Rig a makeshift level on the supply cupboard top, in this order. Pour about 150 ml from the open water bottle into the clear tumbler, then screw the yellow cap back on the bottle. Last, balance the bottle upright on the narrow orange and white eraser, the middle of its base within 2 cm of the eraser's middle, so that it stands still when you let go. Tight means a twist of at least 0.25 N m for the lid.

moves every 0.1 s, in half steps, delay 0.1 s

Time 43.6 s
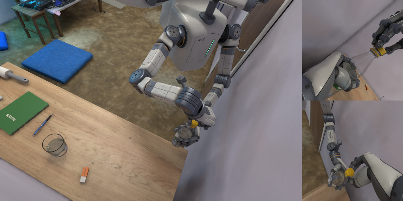C553 R564635328501600500598499518023t515525625i523564625m506562625r490543556l478542550e509623365 L557665325406498466466502594026t515487623i521441626m504450627r488443621l473432609e633661417

R498504498498554500500t503534487i498482493m500484493
R498502498498570500500
R500502500498576500500
R500504500498578500500
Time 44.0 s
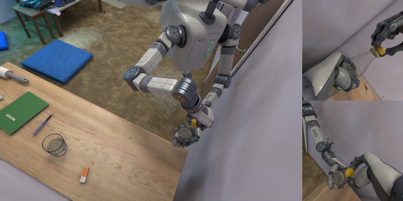C553 R564636328500600499598500481022t513526624i524564625m506562625r490543556l478542550e502624369 L557665325406498467466502594026t515487623i520441625m504450627r488443621l473432609e633661417

R500504500498578500500
R500504500500576500500t506534487
R498504498500578500500
R498504498498578500500
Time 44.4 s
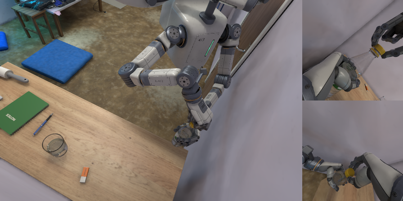C553 R564636327498600498572500430022t512526624i524564625m507562625r490543556l478542550e497623372 L557665325406498467466502594026t515487623i520441625m504450627r488443621l473432609e633661417

R500504500498578500500
R500504500498578500500t507534487 Lm501509495
R500504500498578502500e538482469
R500504500498576502500e538454467
